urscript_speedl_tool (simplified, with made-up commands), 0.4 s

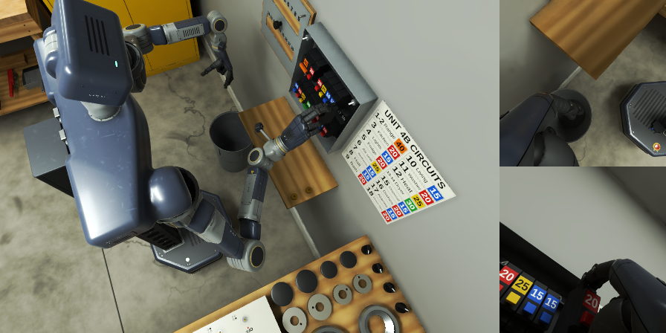R 245 728 479, 91 0 42, 0 -100 0, 68, tips 15 5 125, 24 88 126, 7 88 125, -10 43 55, -22 42 51. L -121 990 831, -56 74 -37, -81 -59 2, 96, tips 15 12 123, 23 -104 125, 6 -106 125, -10 -40 66, -22 -39 59. Base. Camera 1989, 3 92 39, 100 -3 0

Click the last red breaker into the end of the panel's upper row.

right: speedl(in_tool([0.004, 0.000, 0.086, 0.03, 0.02, -0.06]), a=5)
right: rq_move(115)
right: set_thumb([0.000, 0.000, 0.000])
right: set_index([0.000, 0.000, 0.000])
right: set_middle([0.000, 0.000, 0.000])
right: set_ring([0.000, 0.000, 0.000])
right: set_little([0.000, 0.000, 0.000])
left: speedl(in_tool([0.000, 0.000, 0.000, 0.00, 0.00, 0.00]), a=5)
left: rq_move(0)
left: set_thumb([0.000, 0.000, 0.000])
left: set_index([0.000, 0.000, 0.000])
left: set_middle([0.000, 0.000, 0.000])
left: set_ring([0.000, 0.000, 0.000])
left: set_little([0.000, 0.000, 0.000])
set_base([0.000, 0.000, 0.000])
